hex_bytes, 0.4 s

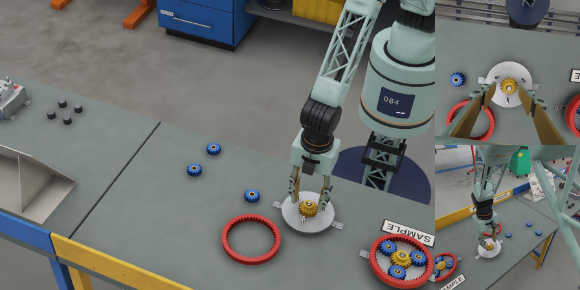R 265 1400 1193, 0 100 0, 90 0 -43, 69. Camera 1479, 0 70 71, 100 1 0

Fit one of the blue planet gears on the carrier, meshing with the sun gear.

7E63ED6D980D7ED7CF9BF
